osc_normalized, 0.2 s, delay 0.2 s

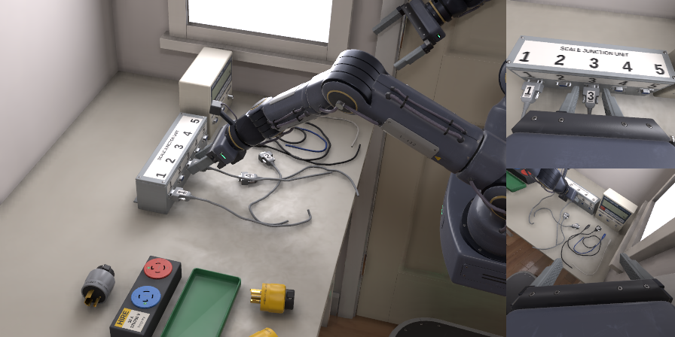R 382 -270 258, 69 32 -65, 62 -73 30, 110. L 731 65 54, 73 6 -69, 8 -100 0, 44. Camera 185 1308 1058, 25 -76 -60, -94 -33 3

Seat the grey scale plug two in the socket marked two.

[0.065, 0.078, -0.044, 0.029, 0.028, -0.202, -0.09, -0.153, 0.168, 0.076, 0.010, 0.051, -0.071, 0.20]
